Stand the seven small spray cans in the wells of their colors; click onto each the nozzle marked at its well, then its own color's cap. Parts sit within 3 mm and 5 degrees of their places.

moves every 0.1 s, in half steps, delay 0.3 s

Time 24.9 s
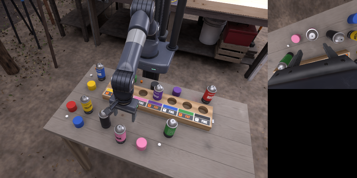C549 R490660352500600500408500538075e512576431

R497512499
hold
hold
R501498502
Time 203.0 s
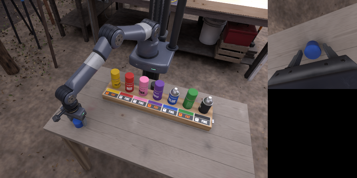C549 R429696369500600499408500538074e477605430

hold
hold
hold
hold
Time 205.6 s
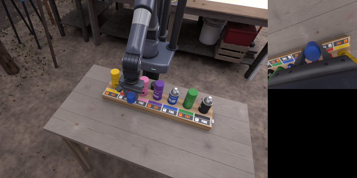C549 R502664386500600499408500538048e517557451

R593462523
R594462525
R594464525
R594468525
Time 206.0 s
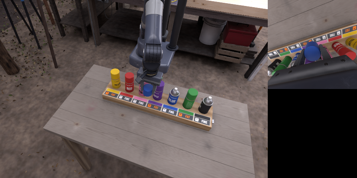C549 R523656391500600499408500538048e526552460

R597478526
R592492526
R575516520
R550536512
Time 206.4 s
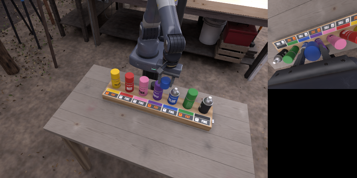C549 R544649396500600499408500538048e533549467

R525538507
R508528503
R501514502
hold
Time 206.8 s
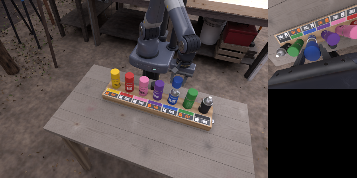C549 R559654399500600500408500538048e539549467

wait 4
R496500501
hold
R496500501
hold
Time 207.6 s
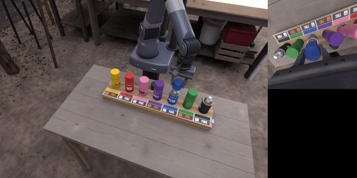C549 R559657399500600500408500538048e540550465

hold
R499514503
R499530503
R498538501
R498536501
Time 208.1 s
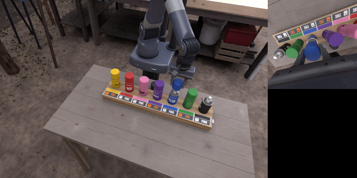C549 R559657399500600500408500538048e539550465

R499530503
R499526503500500500490
R498528501
R498532501
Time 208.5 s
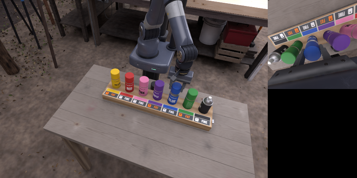C549 R559665400500600500408500538050e541552461

R498528501
hold
hold
R499528503
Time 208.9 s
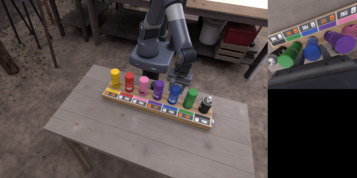C549 R559668399500600499408500538051e542553458

hold
hold
R499514503
R499502503502500499519
R499498503
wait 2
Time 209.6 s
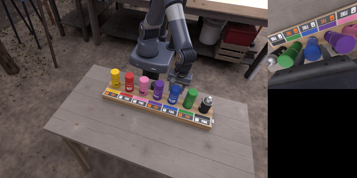C549 R559669399500600499408500538051e542553459

R498494501500500500504
R498474501
R499450503
R496428506
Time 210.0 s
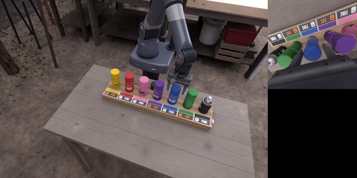C549 R559669400500600500408500538070e542553459

R492418512
R474444538
R458486567
R448512581
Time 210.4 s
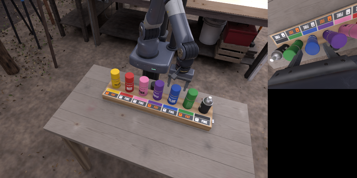C549 R559659400500600500408500538074e540550465

R448526581
R451536576
R454546572
R460560561
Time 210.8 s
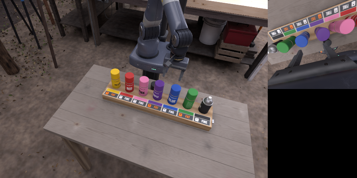C549 R552653412500600500408500538074e535545478

R466572550
R474582538
R483586528
R490580517
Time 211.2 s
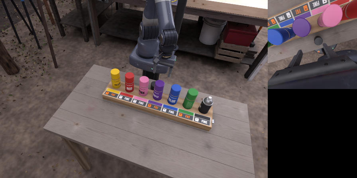C549 R542664428500600500408501538074e532544484

R494564507
R495548504
R497530503
R499514503
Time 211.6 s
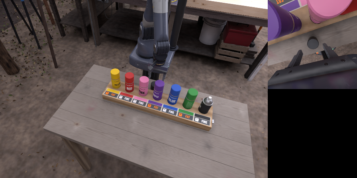C549 R538682434500600500408500538074e533548470

hold
hold
R498478501
R497456499
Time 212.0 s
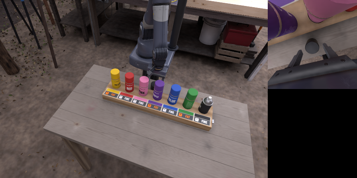C549 R538689434500600500408500538074e534551461

R496438495
R494430490
R490444476
R487468468
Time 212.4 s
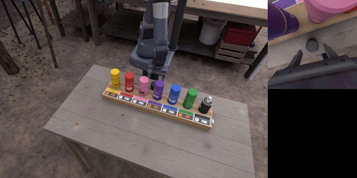C549 R538684434500600500408500538074e533549467

R490492474
R492508486
R496510495
hold
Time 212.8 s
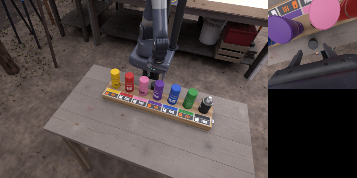C549 R536673430500600500408500538074e531545477

hold
hold
R505502517
R511508532
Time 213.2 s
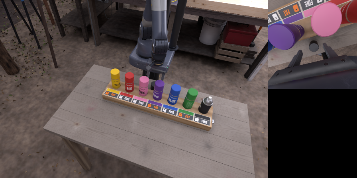C549 R535674428500600500408500538074e531546475

R512528534
R510550526
R506556515
R500548506
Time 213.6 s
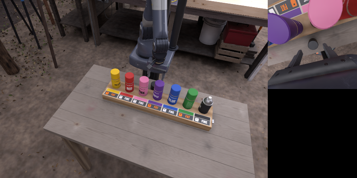C549 R537676432500600500408500538074e532546476

R498534501
R498522501
R498510501
hold
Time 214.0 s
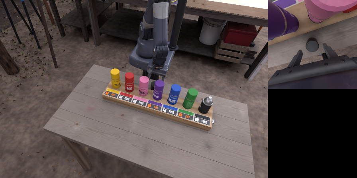C549 R538687435500600500408500538074e534549465

hold
R501480502
R500458500
R496436495
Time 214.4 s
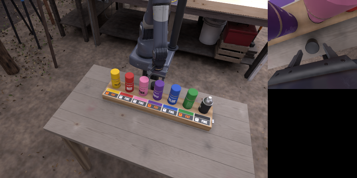C549 R538689434500600500408500538074e534551462

R493430488
R488442477
R485466469
R489492472
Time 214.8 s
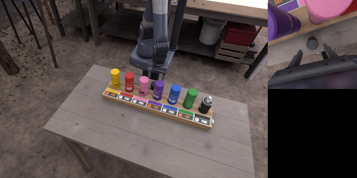C549 R537679433500600500408500538074e533547471

R494508485
R496510495
hold
hold
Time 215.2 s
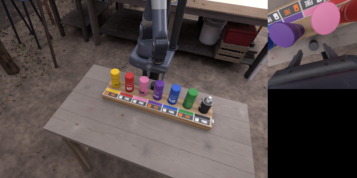C549 R535673428500600500408500538074e531546476

hold
R507500517
R513508533
R512530536
R509550527
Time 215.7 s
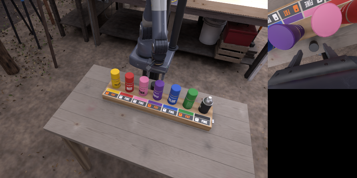C549 R535674427500600500408500538074e531546474

R504554516
R500548506
R498536501
R500522500
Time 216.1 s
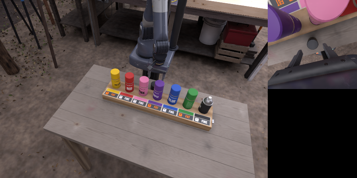C549 R538681434500600500408500538074e533547472

R501510502
hold
hold
hold
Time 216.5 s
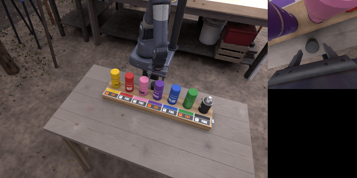C549 R538689434500600500408500538074e534551462

R498480501
R497456499
R496436495
R493430488
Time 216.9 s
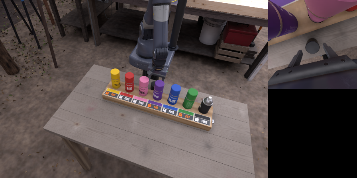C549 R538689434500600500408500538074e534551462

R488444477
R485466467
R489490472
R494508485
